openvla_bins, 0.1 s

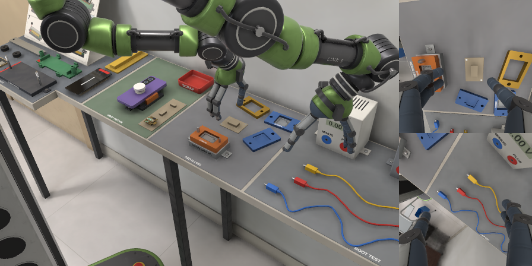R 275 29 979, -6 79 60, 99 -2 12, 126, tips 0 -75 146, 12 74 147, -12 74 147. L 81 -73 1211, -1 80 60, 74 -40 54, 80, tips 0 49 146, 12 -48 147, -12 -48 147. Base. Camera 807, -7 -76 -65

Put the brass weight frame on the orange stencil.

128 128 128 128 128 128 255 128 128 128 128 128 128 128 128 128 132 127 136 128 128 130 161 128 128 128 128 128 128 128 128 128 128 128 128
